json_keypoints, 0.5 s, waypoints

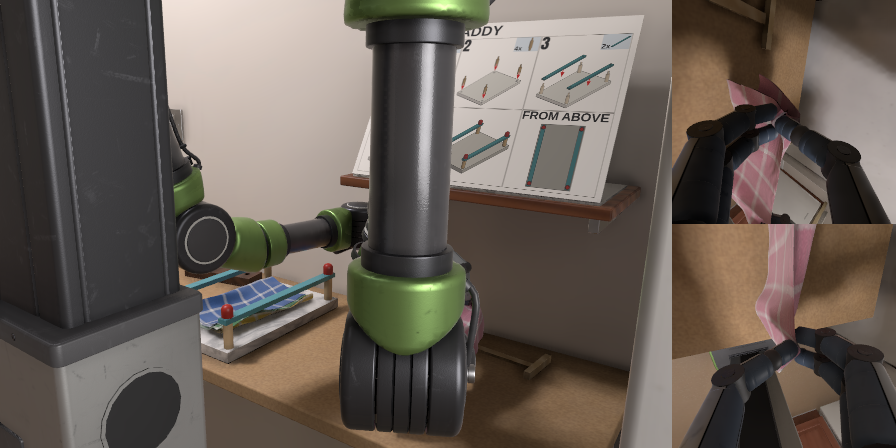R 336 -73 136, 0 -29 -96, 1 -96 29, 0, tips 0 4 141, 12 17 145, -12 16 145. L 527 -84 145, 0 -75 -66, 0 -66 75, 0, tips 0 0 143, 12 -14 144, -12 -12 146. Base. Camera -335 -455 501, 78 58 -24, 60 -80 1
{"right": {"points": [336.6, -38.2, 250.6, 336.4, -63.0, 132.7, 336.5, -82.2, 138.5], "thumb": [0.0, 4.4, 141.1], "index": [11.5, 17.2, 145.2], "middle": [-11.5, 16.3, 145.2]}, "left": {"points": [526.7, 5.5, 224.0, 526.7, -91.1, 152.1, 526.6, -77.8, 137.1], "thumb": [0.0, 0.1, 142.7], "index": [11.5, -14.2, 144.1], "middle": [-11.5, -12.0, 145.9]}, "base": [0.0, 0.0, 0.000]}

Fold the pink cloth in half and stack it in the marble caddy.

{"right": {"points": [336.2, -41.0, 250.4, 336.2, -65.6, 132.6, 336.4, -84.8, 138.3], "thumb": [0.0, 11.6, 137.1], "index": [11.5, 9.8, 142.7], "middle": [-11.5, 8.2, 142.4]}, "left": {"points": [526.4, 3.3, 224.0, 526.4, -93.3, 152.0, 526.3, -79.8, 136.8], "thumb": [0.0, -10.4, 136.6], "index": [11.5, -10.2, 142.4], "middle": [-11.5, -0.3, 141.4]}, "base": [1.0, 32.3, 0.000]}
